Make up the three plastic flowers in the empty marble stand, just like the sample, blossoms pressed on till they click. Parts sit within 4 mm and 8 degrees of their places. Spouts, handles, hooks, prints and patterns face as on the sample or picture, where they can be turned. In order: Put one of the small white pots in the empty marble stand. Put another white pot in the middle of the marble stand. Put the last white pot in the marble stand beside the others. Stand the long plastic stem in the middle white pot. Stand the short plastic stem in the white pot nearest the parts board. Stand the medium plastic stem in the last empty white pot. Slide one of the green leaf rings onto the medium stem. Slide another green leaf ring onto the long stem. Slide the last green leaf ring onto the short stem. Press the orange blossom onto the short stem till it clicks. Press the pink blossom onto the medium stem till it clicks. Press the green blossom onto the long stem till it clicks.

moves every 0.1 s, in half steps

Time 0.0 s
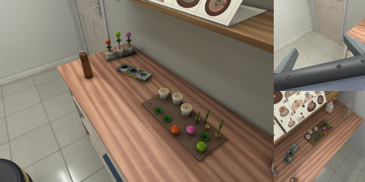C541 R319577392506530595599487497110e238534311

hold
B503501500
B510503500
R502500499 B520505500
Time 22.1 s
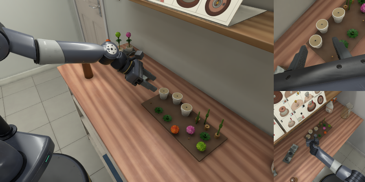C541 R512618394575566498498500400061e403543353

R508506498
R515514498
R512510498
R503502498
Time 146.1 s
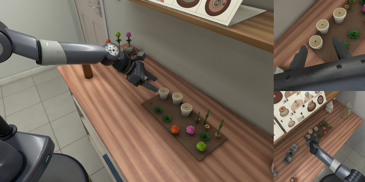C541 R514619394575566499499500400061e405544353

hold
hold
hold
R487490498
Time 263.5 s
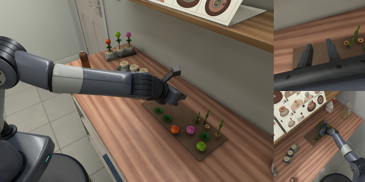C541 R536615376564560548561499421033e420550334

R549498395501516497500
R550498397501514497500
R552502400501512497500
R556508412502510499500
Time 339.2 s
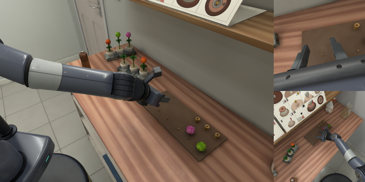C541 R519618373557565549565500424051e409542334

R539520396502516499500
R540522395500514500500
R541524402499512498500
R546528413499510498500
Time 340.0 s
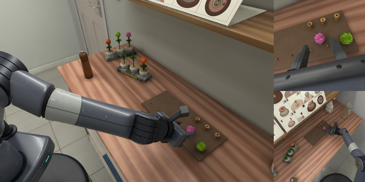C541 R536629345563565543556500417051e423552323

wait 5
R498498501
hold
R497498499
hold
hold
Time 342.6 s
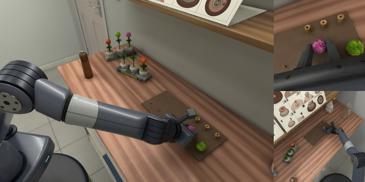C541 R543637350563564543556500417030e431559325

hold
R498498501499500498496
hold
R497494499500500500496
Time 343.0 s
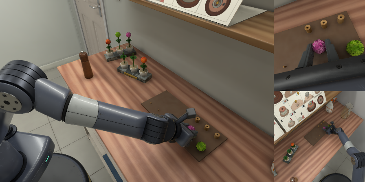C541 R543637350564564542556500417029e430559326

R499482498
R497466502
R485458522500498500500
R470456544500494500500
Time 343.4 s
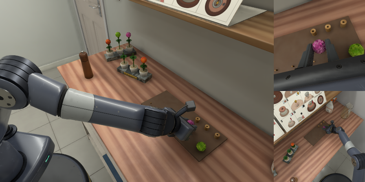C541 R542630353563565543557500418029e428556326

R456460570500490500500
R447466586500486500500
R442470594500484500500
R440474595500484500500
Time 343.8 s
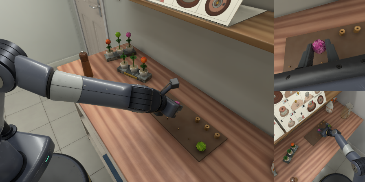C541 R530623371559565549565499424029e420549333

R440474595500484500500
R440474597501482502500
R440474595501482502500
R440476593500482500500
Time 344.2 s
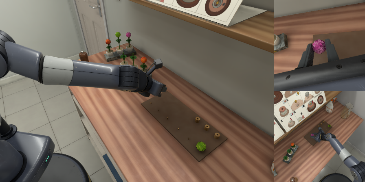C541 R517618392552565556574500432029e413545339

R440474593502480499500
R439474596502480499500
R440474595500482500500
R442474594500482500500
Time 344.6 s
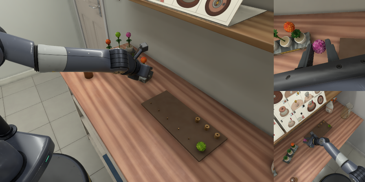C541 R504613414543565563583500444029e407542345

R440472595500482500500
R440474593501482502500
R440474593503484501500
R440474595502484499500
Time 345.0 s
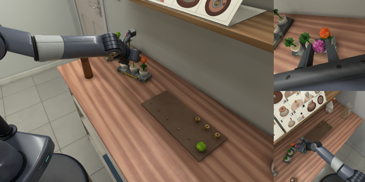C541 R492607434535565568589500454029e403542351

R440476595500484500500
R440480595500486500500
R446488587500490500500
R452496575502492499500
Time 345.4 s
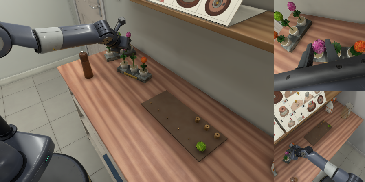C541 R479604454529565570593500463029e401543358

R466510551
R482514526
R493510508
hold
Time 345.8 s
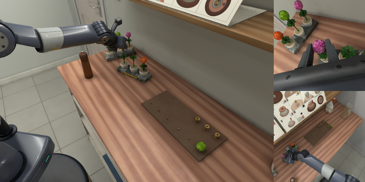C541 R476607460528564571593500464029e400544362

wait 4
R501498497
hold
hold
hold
R501506497500500500505
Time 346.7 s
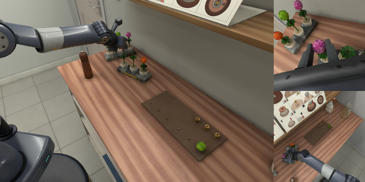C541 R476607460528564571593500464029e400544362

R501514497
R499516498
R499514498
R499512498
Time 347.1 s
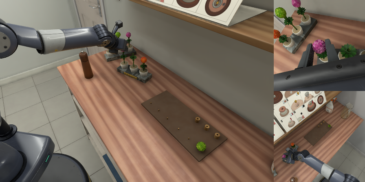C541 R476610460528564571593500464029e401545362

R496512497
R497510499498500501500
R499510498
R499516498498500501500
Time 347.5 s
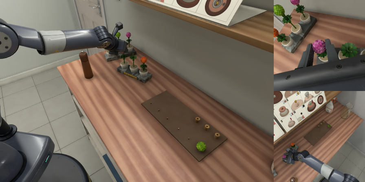C541 R476612460528565571593500464029e401545363

R499520498497500502500
R497526499495500503500
R497526499
R497528499
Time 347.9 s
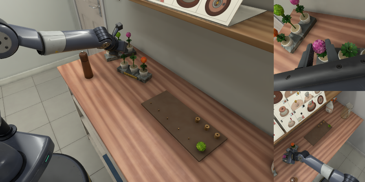C541 R476612460528564571593499463029e401545363

hold
hold
R499514498497500502500
R499502498498500501500
R497500499
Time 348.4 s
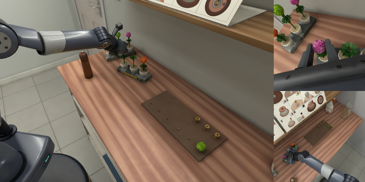C541 R476612460528564571593499463029e401545363

hold
R499500498
R499500498500498500517
hold
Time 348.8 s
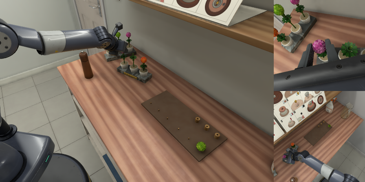C541 R476612460528565571593500464032e401545363

hold
hold
R499496498
R499490498
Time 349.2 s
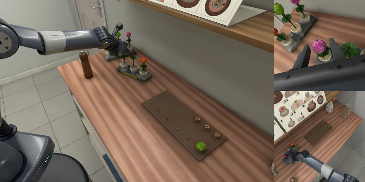C541 R476612460528565571593500464046e401545363

R499482498
R499470498
R496464493500502500500
R488470466500504500500
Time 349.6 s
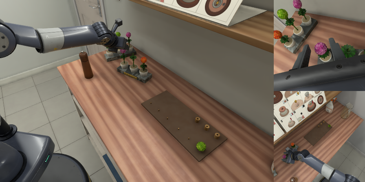C541 R476607459528565571593500464046e400544361

R482478435500508500504
R498488410500512500500
R520502400500512500500
R539512396500514500500
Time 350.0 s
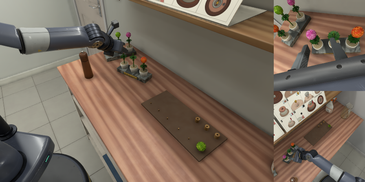C541 R475604445533565569591500458050e394538351

R546514401500514500500
R549516402500516500500
R549516402500516500500
R549516402500516500500
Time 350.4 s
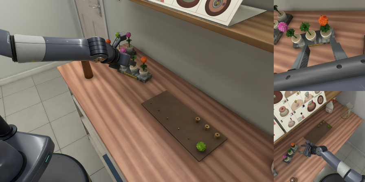C541 R485607423540564565585500448050e394536344

R549516402500518500500
R549516402500518500500
R549516402500518500500
R550516401499518498500
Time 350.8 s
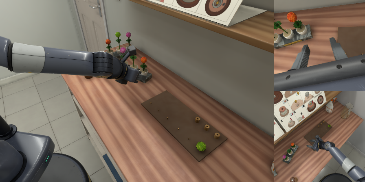C541 R498612400549564559577500436050e397536339

R549516399499518498500
R549514402500518500500
R550514401500518500500
R549516402500516500500
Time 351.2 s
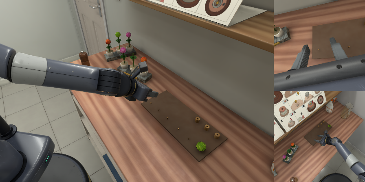C541 R509615378556564552568500427050e402538334

R548516400500516500500
R547516403499516498500
R549516399499518498500
R548516400500516500500
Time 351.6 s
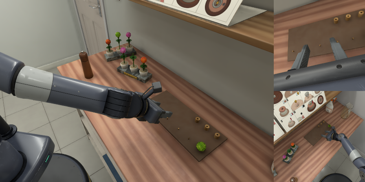C541 R519619359562564546560500420050e408541328

R547514403500514500500
R551518406500514500500
R553520409500514500500
R553526423499510498500
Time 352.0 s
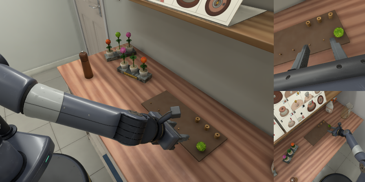C541 R531623336566564539550500413050e417547321

R552528437
R542526465
R527518487
R512508500
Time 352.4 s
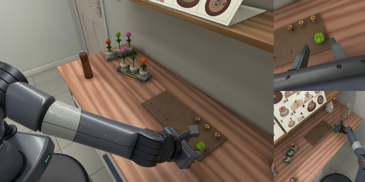C541 R541629328567564537548500413050e425555317

hold
hold
hold
hold
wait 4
